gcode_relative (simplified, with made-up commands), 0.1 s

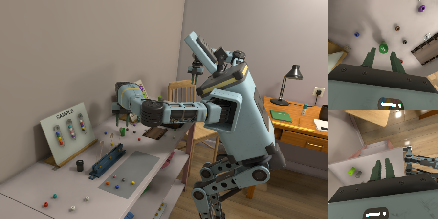R 380 -424 182, 0 -1 -100, -100 2 -1, 13. L 582 294 75, 0 0 -100, -85 -52 0, 42. Base. Camera -43 1348 677, 32 -87 -38, -92 -37 8

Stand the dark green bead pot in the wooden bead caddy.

T2 G91 G1 X0.3 Y0.0 Z-8.6 A0.0 B0.0 C0.3 S42.2
